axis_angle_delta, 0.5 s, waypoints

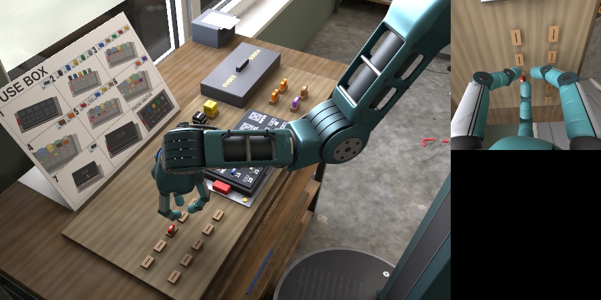R 457 193 75, 0 -1 -100, -71 71 0, 18, tips 0 -17 152, 15 9 152, -15 9 152. Base. Camera 192 638 756, 25 -66 -71, -94 -35 -1

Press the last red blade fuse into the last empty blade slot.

position: 1.8 3.3 -3.4; rotation: 0.13 -0.05 0.99 5.0; gripper: 1.8; thumb: 0.0 0.0 0.0; index: -0.1 0.0 0.0; middle: 0.1 0.0 0.0
base: 0.0 0.0 0.0
